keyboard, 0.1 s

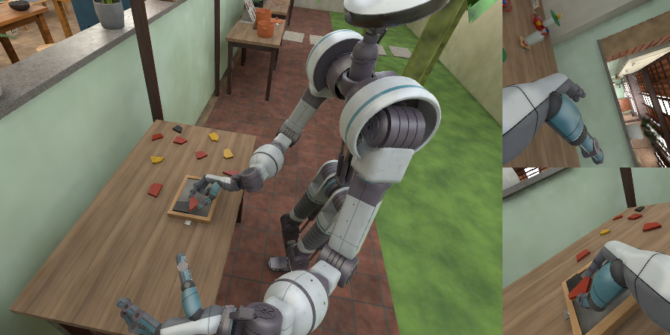R -155 891 732, -65 54 -53, -63 1 78, 25, tips 21 27 153, 22 90 155, 9 56 79. L -162 603 256, -67 -13 73, 74 -26 62, 119, tips 21 13 152, 30 -130 154, 6 -130 154. Base. Camera 949, 6 68 73, 100 -9 0

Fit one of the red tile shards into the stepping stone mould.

R> f3 x15
